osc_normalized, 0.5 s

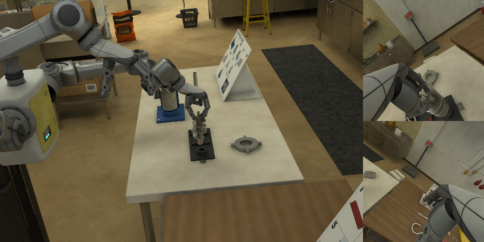R 524 -427 1389, 0 0 -100, 100 0 0, 104, tips 9 -10 133, 25 112 135, 7 113 135, -11 113 131. L 705 47 1061, 0 0 -100, -98 -18 0, 15, tips 16 -35 134, 27 -67 135, 7 -64 135, -11 -46 60. Base. Camera 694 -1438 1794, -3 89 -45, 100 -1 -10

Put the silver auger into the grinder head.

[-0.002, 0.005, 0.002, 0.000, 0.000, 0.000, -1.00, 0.000, 0.000, 0.000, 0.000, 0.000, 0.000, 0.000, 0.000, 0.000, 0.000, 0.000, 0.000, -0.170, 0.521, 0.190, -0.008, -0.005, -0.192, 0.99, -0.003, -0.003, 0.006, 0.000, 0.000, 0.000, 0.000, 0.000, 0.000, 0.000, 0.000, 0.000, 0.000, 0.000, 0.000]
